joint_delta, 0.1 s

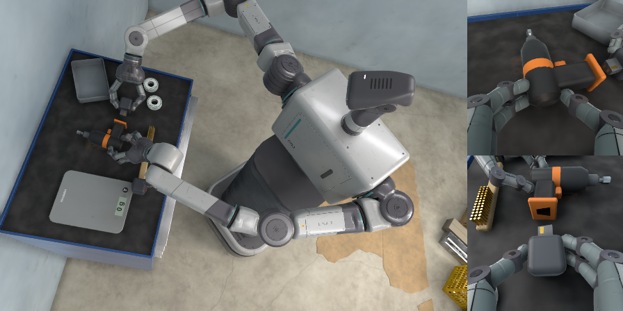R joints 101 107 -113 96 -45 53 -169, 458 -529 32, 51 51 -69, 71 -71 0, 35, tips 0 -25 144, 12 27 146, -12 27 146. L joints 77 -21 -80 42 -109 37 -95, 552 -411 31, 32 -71 -63, -91 -42 0, 37, tips 0 27 145, 12 -27 146, -12 -26 146. Torso joints 281. Camera 704 29 1142, -38 -16 -91, -78 58 23

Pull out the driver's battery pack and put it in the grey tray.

R496509522512486501531485t500539479i500467487m500466487 L500500500499500501502485t500478493i500516496m500516496
